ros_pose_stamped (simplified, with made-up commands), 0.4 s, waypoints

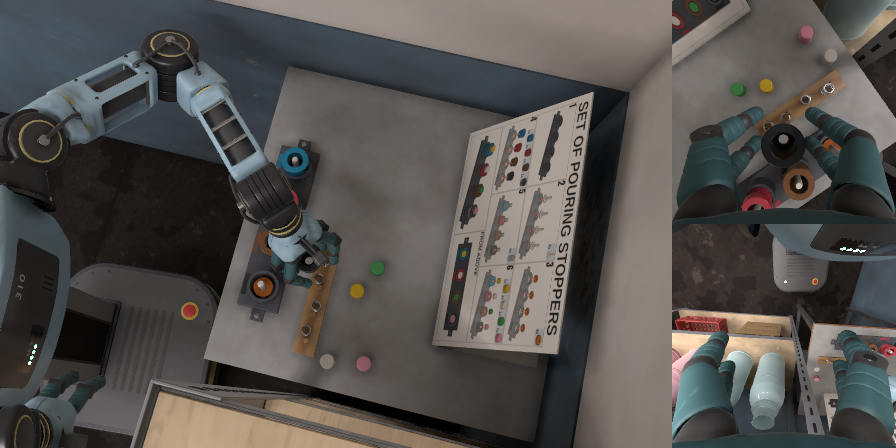R 234 -134 348, 0 0 -100, 0 100 0, 112, tips 19 -66 131, 19 66 131, -19 66 131, -19 -66 131. L 491 177 116, 34 -26 -90, -63 -77 -1, 42, tips 19 30 131, 19 -29 131, -19 -32 131, -19 31 131. Base. Camera 573 -37 1295, -5 24 -97, 99 16 -1
right_pose: {position: {x: 0.2339, y: -0.1337, z: 0.3476}, orientation: {x: -0.001, y: -1.000, z: 0.001, w: 0.001}}
right_gripper: {position: 0.1117}
right_thumb: {thumb_x: 0.0186, thumb_y: -0.0659, thumb_z: 0.1311}
right_index: {index_x: 0.0186, index_y: 0.0658, index_z: 0.1312}
right_middle: {middle_x: -0.0186, middle_y: 0.0658, middle_z: 0.1312}
right_ring: {ring_x: -0.0186, ring_y: -0.0657, ring_z: 0.1312}
left_pose: {position: {x: 0.4910, y: 0.1766, z: 0.1164}, orientation: {x: 0.918, y: -0.329, z: 0.209, w: 0.068}}
left_gripper: {position: 0.0423}
left_thumb: {thumb_x: 0.0186, thumb_y: 0.0296, thumb_z: 0.1310}
left_index: {index_x: 0.0186, index_y: -0.0289, index_z: 0.1308}
left_middle: {middle_x: -0.0186, middle_y: -0.0316, middle_z: 0.1314}
left_ring: {ring_x: -0.0186, ring_y: 0.0309, ring_z: 0.1312}
base: {forward: 0.0000, left: 0.0000, turn_left: 0.000}

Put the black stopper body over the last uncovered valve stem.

right_pose: {position: {x: 0.2340, y: -0.1340, z: 0.3475}, orientation: {x: 0.000, y: -1.000, z: 0.001, w: 0.001}}
right_thumb: {thumb_x: 0.0186, thumb_y: -0.0658, thumb_z: 0.1312}
right_index: {index_x: 0.0186, index_y: 0.0657, index_z: 0.1312}
right_middle: {middle_x: -0.0186, middle_y: 0.0657, middle_z: 0.1312}
left_pose: {position: {x: 0.4172, y: 0.1276, z: 0.1216}, orientation: {x: 0.919, y: -0.331, z: 0.204, w: 0.073}}
left_gripper: {position: 0.0426}
left_thumb: {thumb_x: 0.0186, thumb_y: 0.0298, thumb_z: 0.1311}
left_index: {index_x: 0.0186, index_y: -0.0291, index_z: 0.1308}
left_middle: {middle_x: -0.0186, middle_y: -0.0266, middle_z: 0.1314}
left_ring: {ring_x: -0.0186, ring_y: 0.0264, ring_z: 0.1302}
